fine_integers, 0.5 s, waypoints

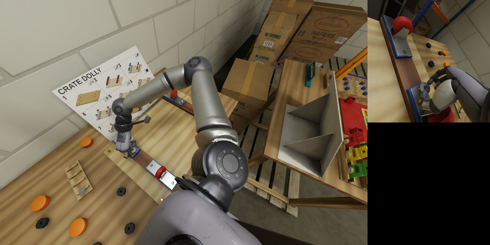R 389 -82 66, 0 0 -100, -42 91 0, 11, tips 15 22 91, 14 54 92, 6 38 52, -8 36 47. Base. Head -54 57. Camera 91 -58 594, 31 -44 -84, -81 -58 0
38945,-8196,6638,6788,-30634,-1,1115,1467,2224,9101,1449,5413,9204,557,3784,5239,-829,3562,4705,0,0,0,-9485,9994

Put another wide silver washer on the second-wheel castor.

38952,-8199,5407,6782,-30628,-57,0,1450,2719,8867,1502,4832,8949,559,3787,5230,-828,3565,4697,6,-1,-3,-9464,9990
